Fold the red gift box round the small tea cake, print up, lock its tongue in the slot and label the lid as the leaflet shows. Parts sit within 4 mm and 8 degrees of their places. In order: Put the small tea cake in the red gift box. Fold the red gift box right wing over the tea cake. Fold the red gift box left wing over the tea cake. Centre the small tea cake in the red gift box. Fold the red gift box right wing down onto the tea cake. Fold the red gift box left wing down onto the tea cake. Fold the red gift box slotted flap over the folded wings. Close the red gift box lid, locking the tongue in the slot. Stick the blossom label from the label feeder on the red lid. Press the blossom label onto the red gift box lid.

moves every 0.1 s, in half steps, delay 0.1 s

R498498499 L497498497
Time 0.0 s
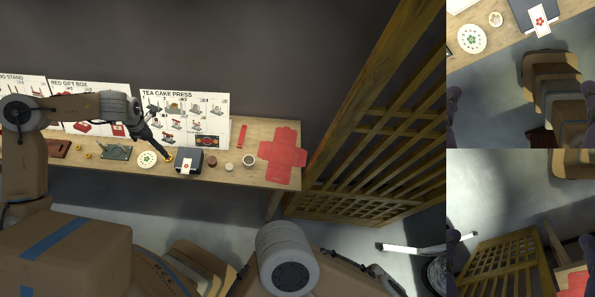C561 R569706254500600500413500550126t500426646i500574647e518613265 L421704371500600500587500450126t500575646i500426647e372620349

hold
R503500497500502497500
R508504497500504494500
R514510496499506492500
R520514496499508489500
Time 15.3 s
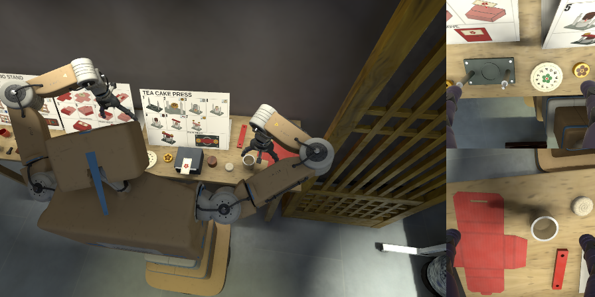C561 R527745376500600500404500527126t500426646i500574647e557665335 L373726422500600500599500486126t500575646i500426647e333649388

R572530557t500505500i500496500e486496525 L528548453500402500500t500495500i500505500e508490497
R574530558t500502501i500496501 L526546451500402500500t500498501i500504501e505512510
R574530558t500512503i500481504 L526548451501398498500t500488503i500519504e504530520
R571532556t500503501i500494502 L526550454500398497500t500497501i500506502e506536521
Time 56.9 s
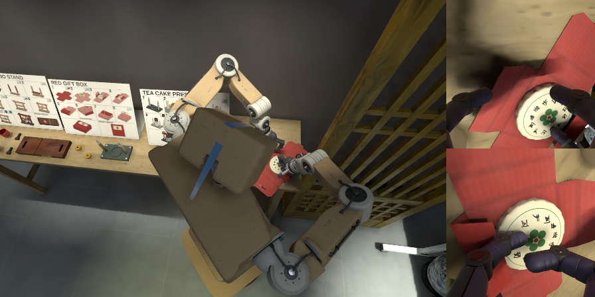C561 R556778378479592533452461579000t500499646i500512608e586688308 L545776404530595495594470485059t500538638i500463639e492678439

L497508500
L493512505
Rt500499500 L490516505i500501500e496510502
L489518506e497506503
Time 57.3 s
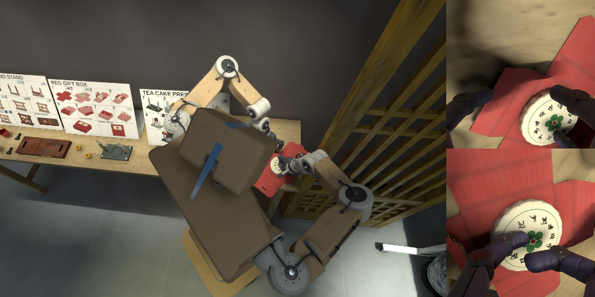C561 R556779378479592533452461579000t500500647i500512608e586689308 L545778404530595495594469485059t500538638i500464639e491680439

L492512503i500498500e496508505
hold
hold
L500498497
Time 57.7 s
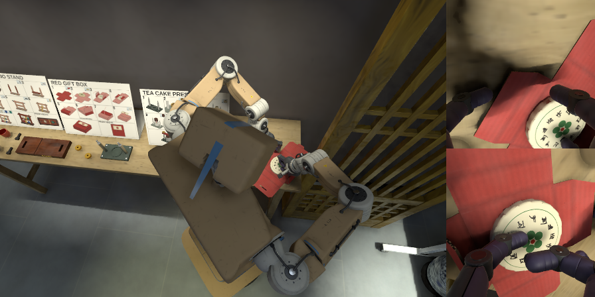C561 R556779378479592533452461579000t500500646i500512608e586688308 L543781405530595495594469485059t500538638i500463639e491681440

hold
hold
R500502497
R500504497
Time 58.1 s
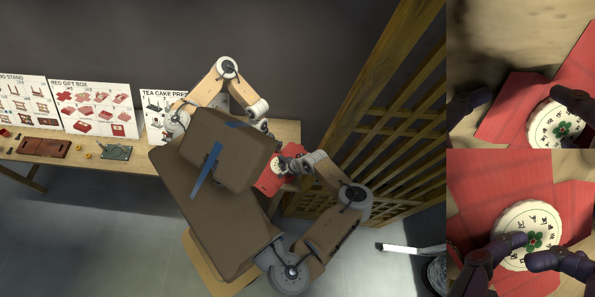C561 R556779378479592533452461578000t500500646i500512608e586688308 L543782405530595495594469485060t500538638i500462639e491682439

R498506496
R497508497 L500498497
R498506499t500496502 L502502494500504500500
Rt500495503 L505504491500508500500
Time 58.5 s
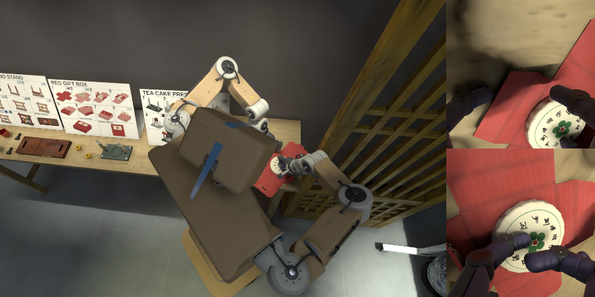C561 R556779378479592533452461578000t500503644i500512608e586689308 L544782405530595495594469485060t500538638i500462639e491682439

Rt500494504 L505502491
Rt500493504 L505498491
Rt500492504 L504494493
Rt500492505 L504490495
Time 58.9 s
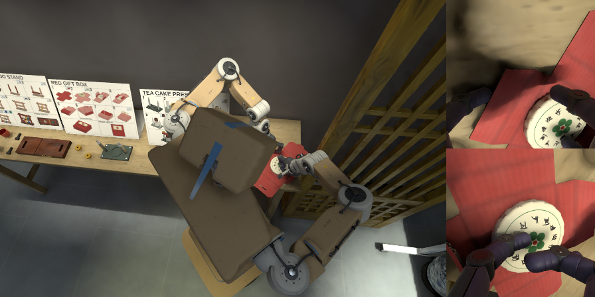C561 R556779378479592533452461578000t500503644i500512608e586689308 L545782404530595494594470482060t500538638i500462639e492682439

Rt500491505 L503484497
Rt500490505 L501482496
L504482493
Rt500489505 L505482491
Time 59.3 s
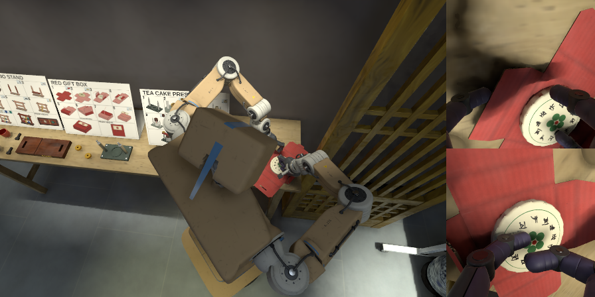C561 R556779378479592533452461578000t500503645i500512608e586689308 L545780403530595494593469482061t500538638i500462639e492681438

L509484489
Rt500489505 L510486488
Rt500488505 L512490486
L513494485i500502499
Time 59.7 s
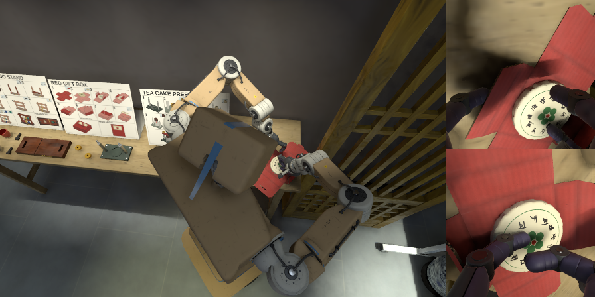C561 R556779378479592534452460578000t500502645i500512608e586689308 L547777401530595494593469482061t500538638i500461639e494679437

Rt500488506 L514496483
Rt500488506 L513498485
L506498490i500503500
R498508496t500487506
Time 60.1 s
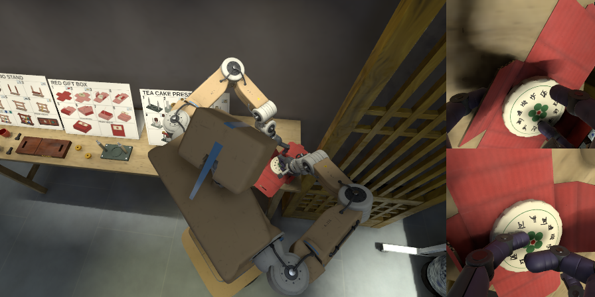C561 R556779378479592534452460578000t500501646i500512608e586689308 L550777398530595494593469482061t500538638i500461638e497679435

hold
hold
L505496494
Rt500487506 L508494491
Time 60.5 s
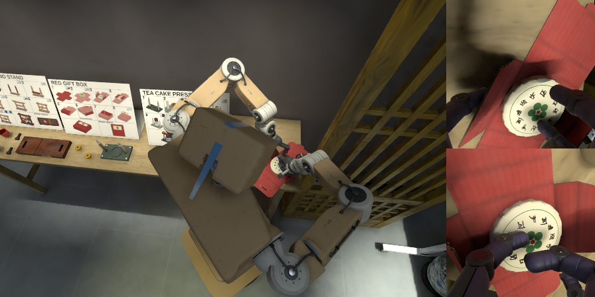C561 R556779378479592534452460578000t500501646i500512608e586689308 L550777398530595494593469482060t500538638i500462638e498679435

Rt500486506 L505496491
L501502496
L496508502
L493512505
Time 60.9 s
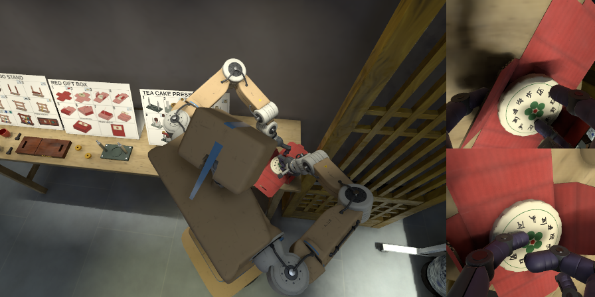C561 R556779378479592534452460578000t500501646i500512608e586689308 L551777397530595494593469482060t500538638i500462639e499679434

L491516508
Rt500485506 L489518506i500502500
L493512502
hold
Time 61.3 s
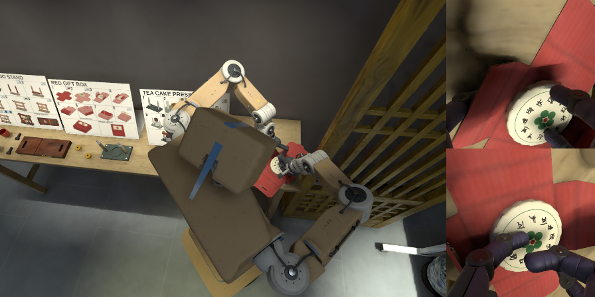C561 R556779378479592534452460578000t500501646i500512608e586689308 L549781399530595494593469482059t500538638i500463639e497682435

Li500499500
Rt500485506 L500498497
hold
Rt500484506 Li500499500
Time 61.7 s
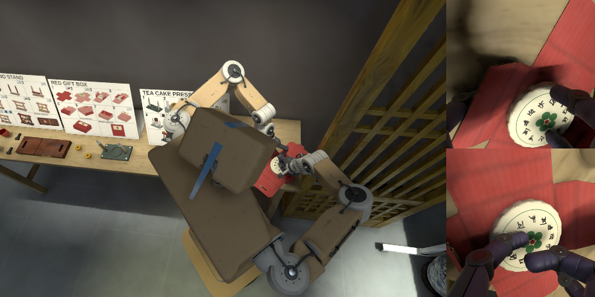C561 R556779378479592534452460578000t500501646i500512608e586689308 L550781399530595494593469482060t500539638i500463639e497683435

L501496498500502500500
L504488498500514500500
L510480501500526500500
L517474499502532501500
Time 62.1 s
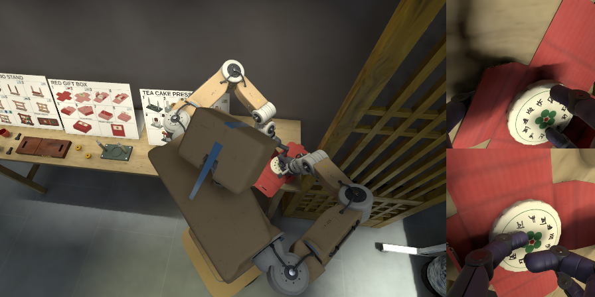C561 R556779378479592534452460578000t500500646i500512608e586689308 L550781399530595493593469478060t500539638i500462639e497682435

L522470496502532504500
L526472491502532507500
L525478487503532508500
L520484483505530507500i500502500
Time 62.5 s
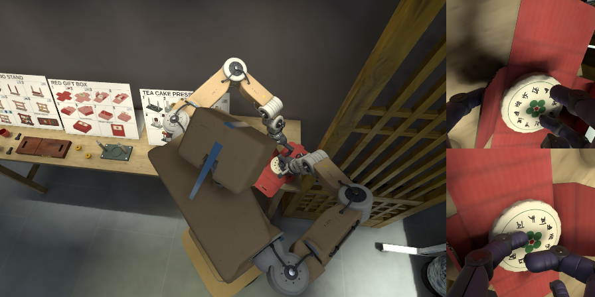C561 R556779378479592534452460578000t500500646i500512608e586689308 L555775398523596487584473453062t500539638i500460639e500677433

L515488479505526507500i500503500e532484466
L513494479506520508500e537486458
L513498479509516511500i500504499e537492458
L513504482509512511500
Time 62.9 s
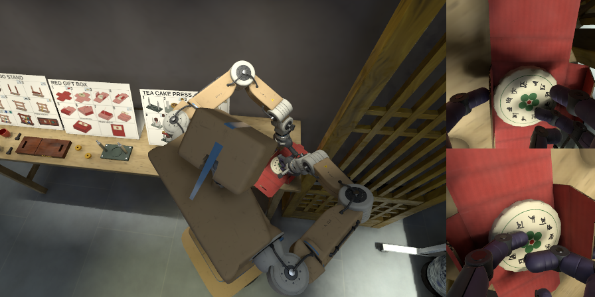C561 R556779378479592534452460578000t500500646i500512608e586689308 L558774395516598487576479438062t500538638i500460639e507674425

L512508484509508511500i500504499
L509510484509506508500
Rt500485506 L506510487506504505500i500506500
L502506491503504503500i500507500
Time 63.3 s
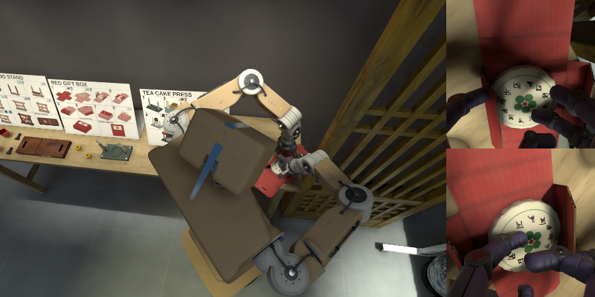C561 R556779378479592534452460578000t500499646i500512608e586689308 L561775391507600493572490431063t500538638i500459638e514674416

L501504496
Li500508500
Li500509500
Rt500486506
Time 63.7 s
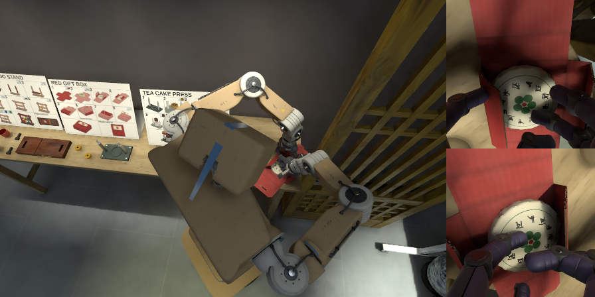C561 R556779378479592534452460578000t500499646i500512608e586689308 L561776391505600495571492430063t500538638i500459638e515675413

L502500494i500510500
L502498491
L505500488500500500500i500511500
L508504488502500501500i500512500
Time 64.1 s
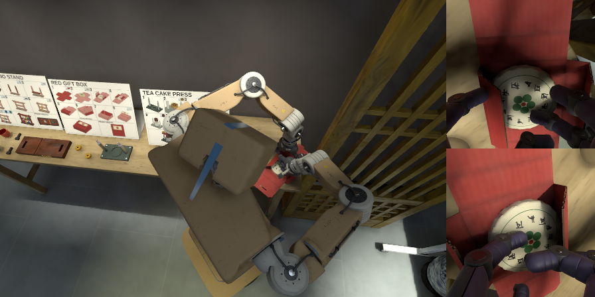C561 R556779378479592534452460578000t500499646i500512608e587689308 L561776391505600495571493430064t500538638i500458639e515675413

Rt500487506 L506508490502500501500i500513499
L502510491502500501500i500511499
Rt500487505 L498510499503498503500
L496508502503498503500i500501500
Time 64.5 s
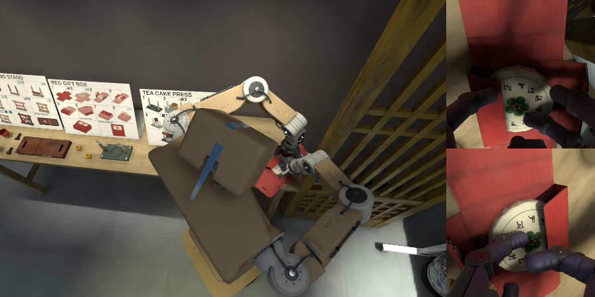C561 R556779378479592534452460578000t500500646i500512608e586689308 L563777389503600497571495430052t500538638i500470638e517676409

L495508503i500498500
L495506503i500495501
L495504503i500493501
L496504502i500492501
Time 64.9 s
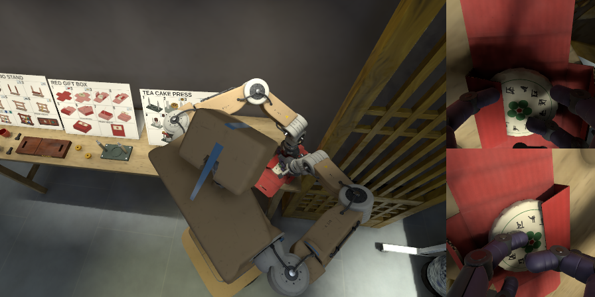C561 R556779378479592534452460578000t500500646i500512608e586689308 L562779390502600498572497430052t500539638i500470638e518678408

Li500492501
Li500492502
Li500492502
Rt500487506 Li500491502
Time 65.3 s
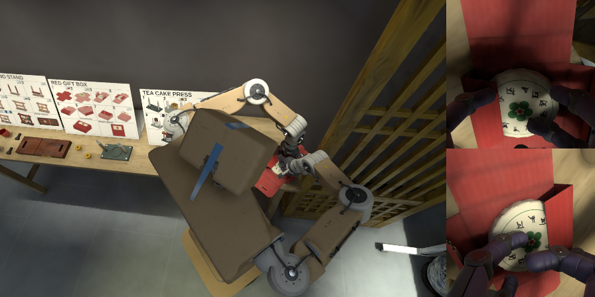C561 R556779378479592534452460578000t500500646i500512608e586689308 L562779390502600498572497430056t500538638i500466637e518678408

Li500491502
Li500491502
hold
Rt500487505 Li500493502
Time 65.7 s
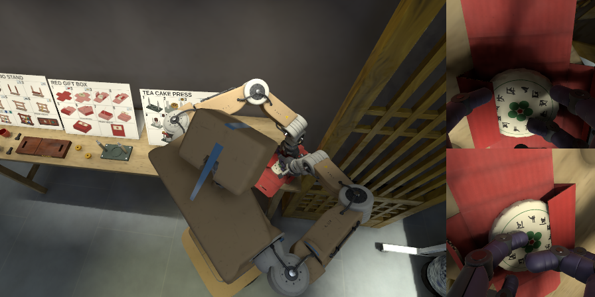C561 R556779378479592534452460578000t500500646i500512608e586689308 L562779390502600498572497430061t500538638i500461638e518678408

hold
Li500496502
hold
Rt500488506 Li500498501
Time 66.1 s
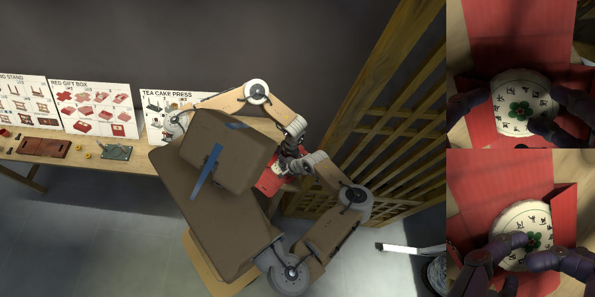C561 R556779378479592534452460578000t500500646i500512608e586689308 L562779390502600498572497430063t500538638i500459639e518678408

R497504497 Lt500503505i500491509
R497480497 Lt500518508i500478508
R501456493e507466492 L496500502t500526507i500466506
R520446477502506501500t500496501e525462471 L492494503t500520503i500463500
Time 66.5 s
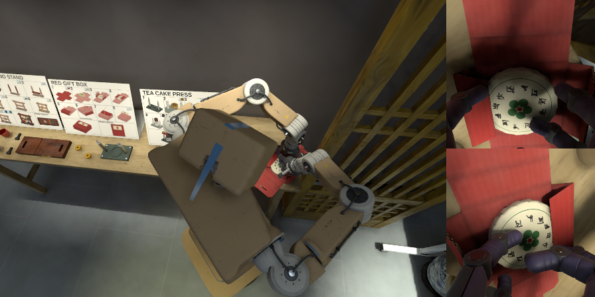C561 R556776378479592533452461578004t500491651i500512608e587688308 L562778390502600498572498431083t500550645i500451646e518677408

R538454459504512501500t500508496e540470445 L492474503t500512500
R551470441506516502500t500510495 L493456502i500494498
R556486435506518505500t500508496 L494450500500498500500t500503500i500508501
R537494458t500504498 L493454496499482502500t500501500i500511502
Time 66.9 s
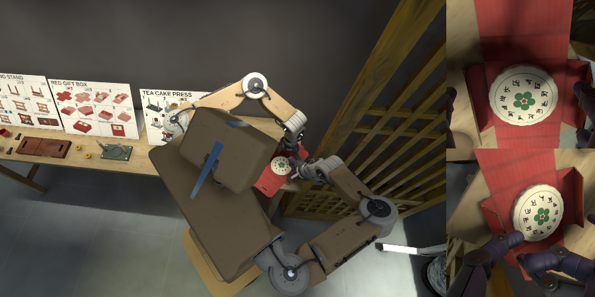C561 R566768368482590539460457581000t500497647i500512608e595681296 L561773391502600498572497431126t500567646i500422645e516673410

R512498484 L492456493499464502500i500509501
R498498499498500499500 L491468489500450503500
L490482487500440503500
R497498500 L492490485500436503500
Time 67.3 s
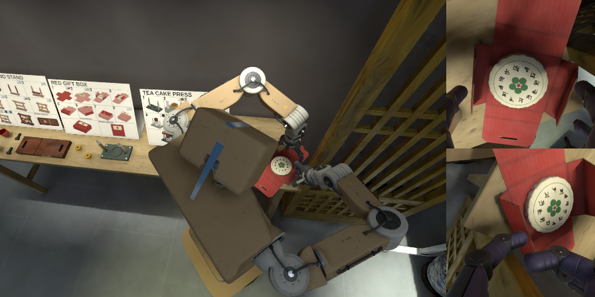C561 R569767364482590540464456582000t500500646i500512608e598681289 L560765389502600498587497450119t500568646i500433646e515669412

L492494485500434503500
L493496486502434501500
L494498489502432501500
L492500491500434503500
